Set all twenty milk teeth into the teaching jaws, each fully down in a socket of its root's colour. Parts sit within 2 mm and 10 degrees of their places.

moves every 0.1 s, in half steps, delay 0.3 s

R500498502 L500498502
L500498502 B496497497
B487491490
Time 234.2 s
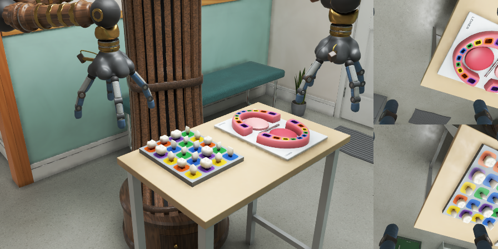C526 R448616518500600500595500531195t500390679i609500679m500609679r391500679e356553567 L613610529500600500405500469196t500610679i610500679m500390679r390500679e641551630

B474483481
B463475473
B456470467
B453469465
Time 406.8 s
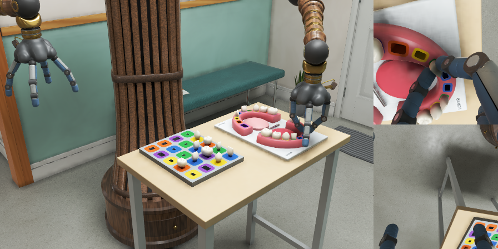C526 R378616561500600500599500514195t500390679i609500679m500609679r391500679e300553630 L610658565500600500596500471007t500514678i615500677m501487678r376500675e618552664

L443456483500512500500i520500489m499496500r486500491e494476470
L414468471500514500500i520500488r483500488e486482453
L399482466500514500500t500501501i518500488m499498501r489500491e476498440
L397492465500514500500i513500491r492500494e472504439
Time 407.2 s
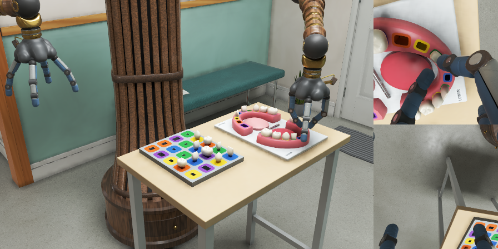C526 R378616561500600500599500514195t500390679i609500679m500609679r391500679e300553630 L606651564500600499595500467014t500517678i620500675m501484678r373500672e618547662

L399496464500514502500i509500493r495500496e468506436
L399498466500514502500r495500496e466508438
L399498466500516500500r495500496e462508436
L397498467500516500500i503500497r495500495e457506433
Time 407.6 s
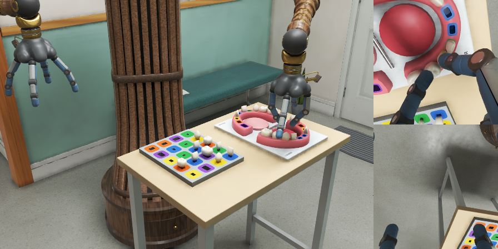C526 R378616561500600500599500514195t500390679i609500679m500609679r391500679e300553630 L584648556500600500590500457018t500519679i643500660m500481679r362500665e613546650

L399498466500514500500e453508433
L399498466500514500500r495500496e449510434
L399498464498514502500i504500496r497500497e445510434
L399498464498514502500e441508435
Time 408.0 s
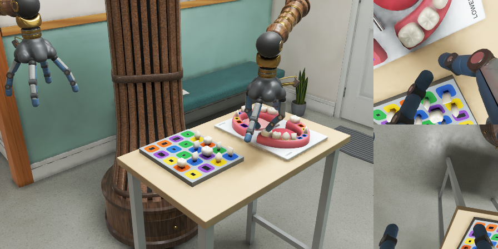C526 R378616561500600500599500514195t500390679i609500679m500609679r391500679e300553630 L561647548500600500585500447018t500519679i643500660m500481679r358500661e605547636

L401498466498514500500r495500496e437508435
L401498466500514500500r495500496e434508438
L401500466500514500500e428508439
L401502466498514500500e424510441
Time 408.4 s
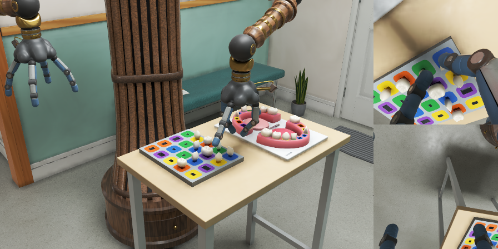C526 R378616561500600500599500514195t500390679i609500679m500609679r391500679e300553630 L539647539500600500579500438018t500519679i643500660m500481679r359500662e593549622

L410508471498514500500e430514452
L427514477498514500500e437516462
L452520486498512502500e455516475
L475522493498510502500
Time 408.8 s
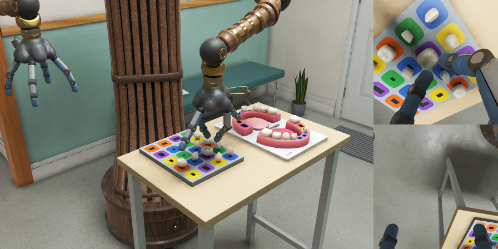C526 R378616561500600500599500514195t500390679i609500679m500609679r391500679e300553630 L519648532500600501572500431018t500519679i643500660m500481679r355500658e581550612

L492514497498506500500
hold
hold
L502498504
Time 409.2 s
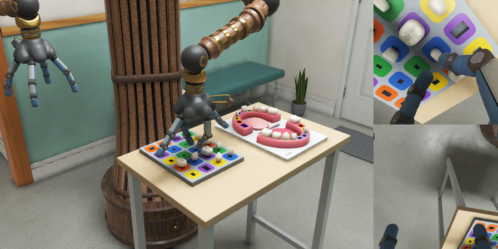C526 R378616561500600500599500514195t500390679i609500679m500609679r391500679e300553630 L507653528500600500565500424018t500519679i643500660m500481679r354500658e570553606

hold
hold
L504500503
hold
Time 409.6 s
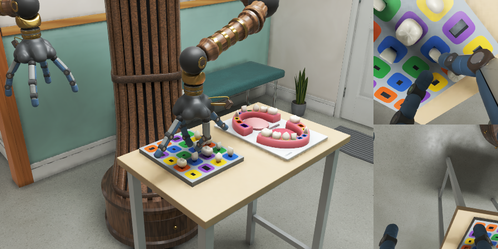C526 R378616561500600500599500514195t500390679i609500679m500609679r391500679e300553630 L507653528500600500565500424018t500519679i643500660m500481679r354500658e571553606

L504498503
hold
L502498502
hold
L500510502
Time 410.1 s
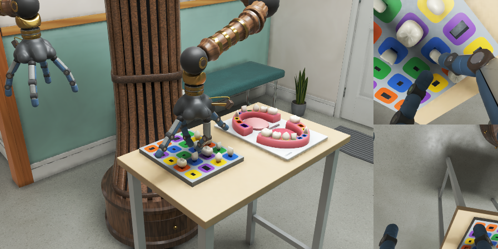C526 R378616561500600500599500514195t500390679i609500679m500609679r391500679e300553630 L508653528500600500565500424018t500519679i643500660m500481679r354500658e571553606

L500532502
L500542502
L500534502
L500520502
L500508504
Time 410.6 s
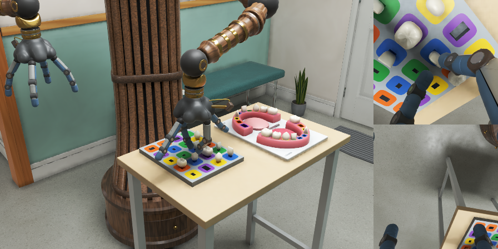C526 R378616561500600500599500514195t500390679i609500679m500609679r391500679e300553630 L508656528500600500565500424018t500519679i643500660m500481679r354500658e570555606

hold
hold
L502500502t500494500i503500497m500505500
L502502502
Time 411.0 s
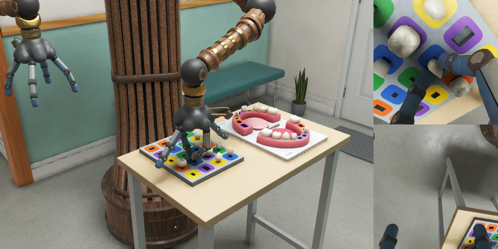C526 R378616561500600500599500514195t500390679i609500679m500609679r391500679e300553630 L507662528500600500565500424018t500519679i643500660m500481679r354500658e569558606

Lt500494500m500506500
Lt500498499i503500497m500503499
Lt500495496i502500498m500508495r501500501
L500498502t500491494i498500502m500513491r505500504
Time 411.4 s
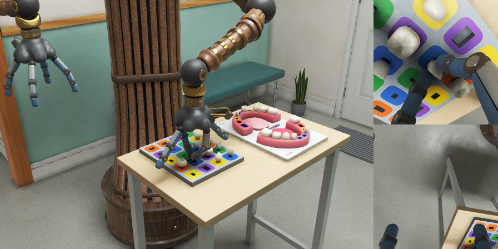C526 R378616561500600500599500514195t500390679i609500679m500609679r391500679e300553630 L507662528500600500565500424011t500514680i643500661m500484680r354500658e569558607

L500490502t500489493i494500505m500516490r508500507
L502476502i492500506m500515491r508500506e499486494
L502456504500498500500i492500506m500514492r508500506e505474495
L507438505t500490495i494500504r508500506e512470499
L525426509500496500500i494500504r508500505e527464507
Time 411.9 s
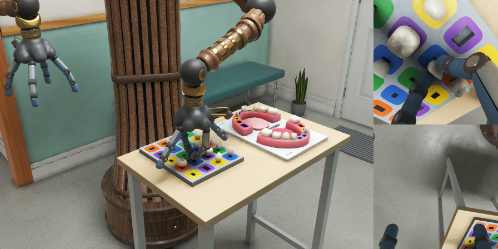C526 R378616561500600500599500514195t500390679i609500679m500609679r391500679e300553630 L507661528500600500565500424008t500513678i638500664m500485678r360500663e569557606

L548428516500494502500i495500503r508500505e545462519
L569444524i494500503r508500505e554470529
L586466527502496500500t500490494i495500503r508500505e557482539
L593484531502494500500i495500503r507500504e553492540
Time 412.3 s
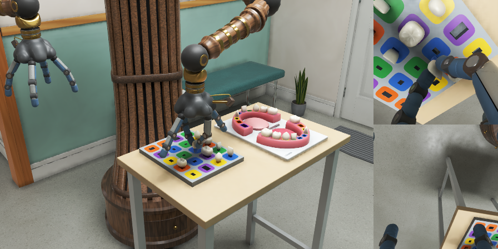C526 R377616561500600500599500514195t500390679i609500679m500609679r391500679e300553630 L510649528500600499566499425008t500513679i631500670m500485678r368500669e574551607

L593494531502494500500i494500503r504500502e552496544
L593498531500496500500i497500502e550498546
L595498530500496500500i498500501r502500500e548498548
L595498532502494500500i498500501r502500501e544496547
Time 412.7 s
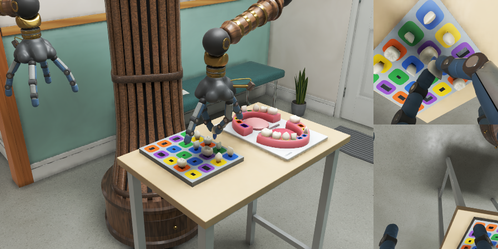C526 R378616561500600500599500514195t500390679i609500679m500609679r391500679e300553630 L529641535500600500569500428008t500513679i624500674m500485678r379500675e591545619

L595498530502494500500i499500500r503500501e540498547
L593500531500496500500i499500500r504500501e538500548
L593500531500494500500e537500550
L593500531i498500501e532498546
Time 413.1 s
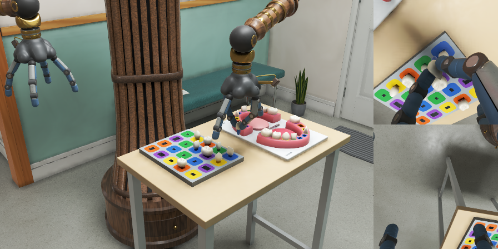C526 R378616561500600500599500514195t500390679i609500679m500609679r391500679e300553630 L547640541500600500572500430008t500513679i620500676m500485678r381500676e599544628

L593498531502496500500e530494547
L593498531502494500500i497500501e525498541
L593500531500494498500e523502541
L593500531500494498500e521498540
